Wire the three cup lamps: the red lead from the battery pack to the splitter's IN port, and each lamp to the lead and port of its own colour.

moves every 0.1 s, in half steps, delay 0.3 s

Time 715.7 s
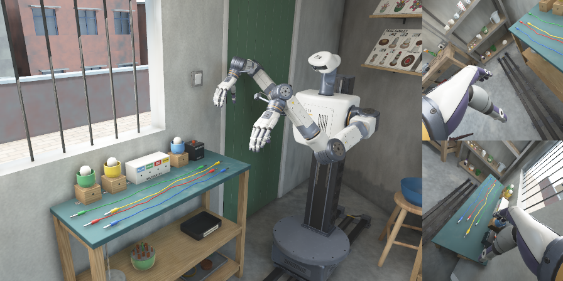C519 R525590669500600500434500425096t515488623i521606624m504606625r487607622l472604602e570558764 L554606559500600500566500575096t515512623i521394624m504394625r487393622l472396602e628616567

hold
R500498500 L500498500
R500492500e500492500 L500492500e500492500
R500482500e500482500 L500482500e500482500
R500472500e500470500 L500472500e500472500
R500464500e500462500 L500464500e500464500
R500456500e500456500 L500456500e500456500
R500448500e500452500 L500448500e498450499
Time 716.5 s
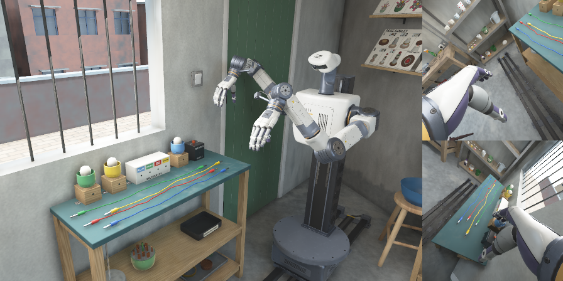C519 R525589669500600500434500425096t515488623i521606624m504606625r487607622l472604602e570556763 L554605559500600500566500575096t515512623i521394624m504394625r487393622l472396602e628615567

R500444500e499452497 L500444500e497446501
R500446500e499452497 L500446500e497448501
R500452500e500454500 L500452500e500452500
R500456500e500454500 L500454500e500454500
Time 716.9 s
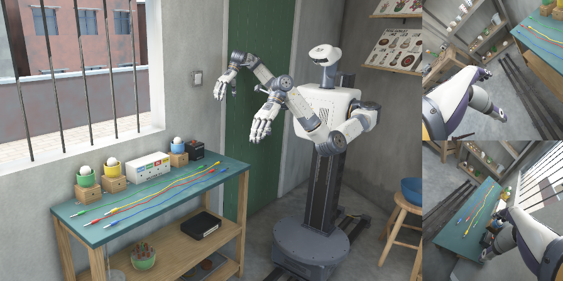C519 R525580669500600500434500425096t515488623i521606624m504606625r487607622l472604602e570548763 L554596559500600500566500575096t515512623i521394624m504394625r487393622l472396602e628606567

R500456500e500456500 L500454500e500454500
R500456500e500456500 L500456500e500456500
R500454500e500456500 L500456500e500456500
R500456500e500456500 L500458500e500458500
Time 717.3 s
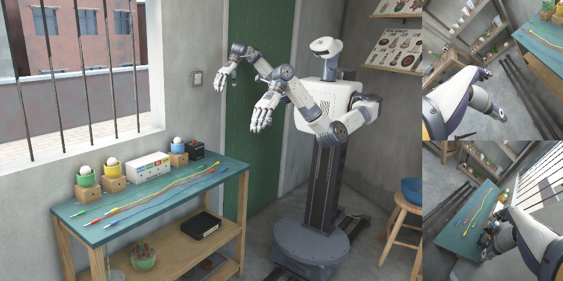C519 R525570669500600500434500425096t515488623i521606624m504606625r487607622l472604602e570539763 L554586559500600500566500575096t515512623i521394624m504394625r487393622l472396602e627596567

R500458500e500456500 L500458500e500458500
R500460500e500456500 L500458500e500458500
R500456500e500456500 L500456500e500456500
R500454500e500456500 L500456500e500456500
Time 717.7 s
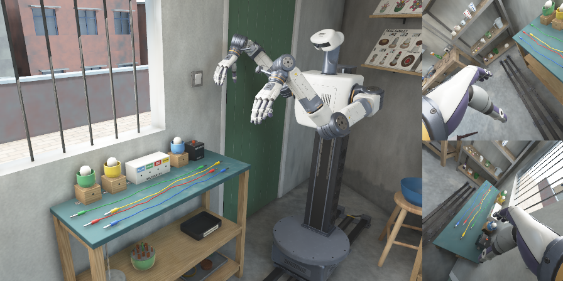C519 R525561669500600500434500425096t515488623i521606624m504606625r487607622l472604602e570530763 L554577559500600500566500575096t515512623i521394624m504394625r487393622l472396602e627588567

R500456500e500456500 L500456500e500456500
R500458500e500458500 L500458500e500458500
R500460500e500458500 L500458500e500458500
R500456500e500456500 L500456500e500456500
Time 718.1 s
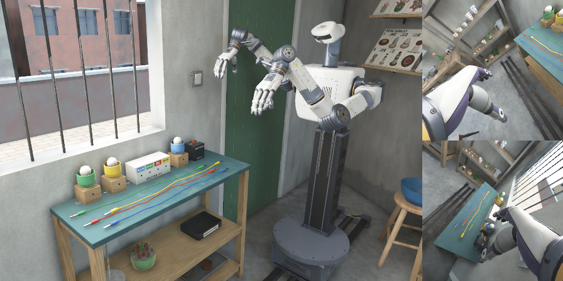C519 R525552669500600500434500425096t515488623i521606624m504606625r487607622l472604602e570521763 L554568559500600500566500575096t515512623i521394624m504394625r487393622l472396602e627579567

R500456500e500456500 L500456500e500456500
R500456500e500456500 L500456500e500456500
R500456500e500456500 L500456500e500456500
R500456500e500456500 L500456500e500456500
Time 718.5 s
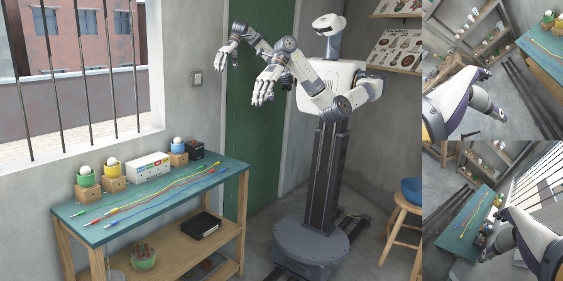C519 R525544669500600500434500425096t515488623i521606624m504606625r487607622l472604602e570513763 L554560559500600500566500575096t515512623i521394624m504394625r487393622l472396602e627571567

R500458500e500458500 L500458500e500458500
R500462500e500460500 L500462500e501460498
R500460500e500460500 L500460500e501460498
R500460500e500460500 L500460500e500460500
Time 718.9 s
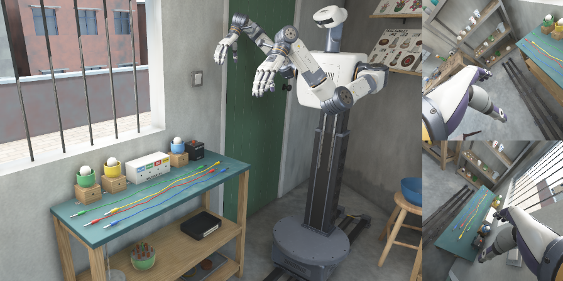C519 R525535669500600500434500425096t515488623i521606624m504606625r487607622l472604602e570504763 L554551559500600500566500575096t515512623i521394624m504394625r487393622l472396602e627562567

R500458500e500458500 L500458500e500458500
R500458500e500458500 L500460500e500460500
R500462500e499460502 L500462500e502462501
R500470500e501460503 L500470500e503468499
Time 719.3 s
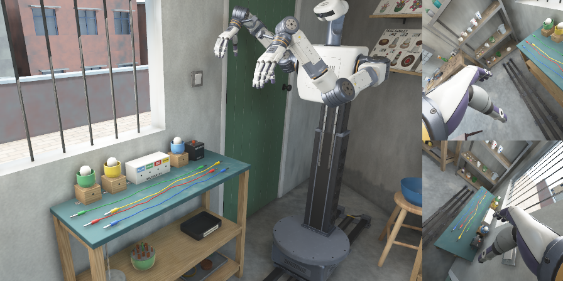C519 R525527669500600500434500425096t515488623i521606624m504606625r487607622l472604602e570496763 L554543559500600500566500575096t515512623i521394624m504394625r487393622l472396602e628554567

R500480500e501472503 L500480500e503476499
Re499486502 L500490500
hold
hold
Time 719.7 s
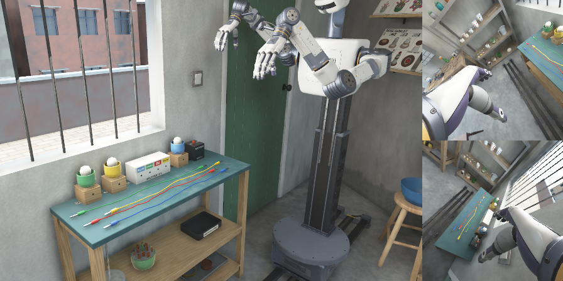C519 R525520669500600500434500425096t515488623i521606624m504606625r487607622l472604602e570488763 L554536559500600500566500575096t515512623i521394624m504394625r487393622l472396602e628546567

hold
hold
R542498503 L534528497498500499500e539514464
R582498505 L567560495e578530436
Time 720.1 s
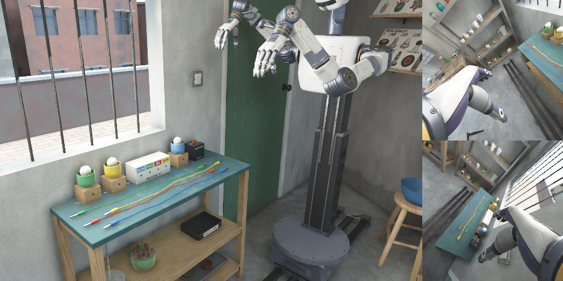C519 R525519669500600500434500425096t515488623i521606624m504606625r487607622l472604602e569486764 L554535559500600500566500575096t515512623i521394624m504394625r487393622l472396602e628545567

R612498506 L592580492498500496500e601542428
R608496504 L594578493498500496500e602536438
R571498504 L591580494498500496500e607522441
L585580496499500495500e616508442
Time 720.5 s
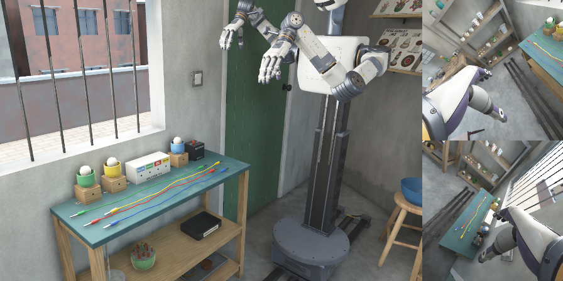C519 R534519670500600500434500425096t515488623i521606624m504606625r487607622l472604602e573486765 L561542558501600499566501575096t515512623i521394624m504394625r487393622l472396602e635548561

R497502501 L581580495499500495500e618496447
L584582495499500495500e616492458
L589582493499500495500e613504472
L591578494e606522487
